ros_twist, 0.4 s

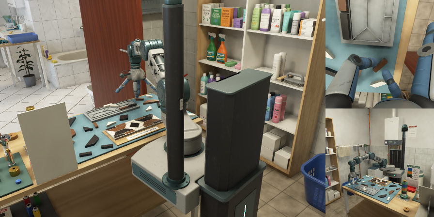R 687 -256 907, 0 1 -100, 68 -73 -1, 23, tips 0 -21 158, 124 0 139, 0 21 158, -124 0 138. Base. Camera -563 653 1510, 68 -60 -42, -67 -74 -3

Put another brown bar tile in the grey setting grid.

twist: {linear: {x: 0.000, y: -0.024, z: -0.028}, angular: {x: -0.01, y: 0.00, z: 0.03}}
gripper: {position: 0.023}
thumb: {thumb_x: 0.000, thumb_y: 0.000, thumb_z: 0.000}
index: {index_x: 0.000, index_y: 0.000, index_z: 0.000}
middle: {middle_x: 0.000, middle_y: 0.000, middle_z: 0.000}
ring: {ring_x: 0.000, ring_y: 0.000, ring_z: 0.000}
cmd_vel: {linear: {x: 0.000, y: 0.000}, angular: {z: 0.000}}
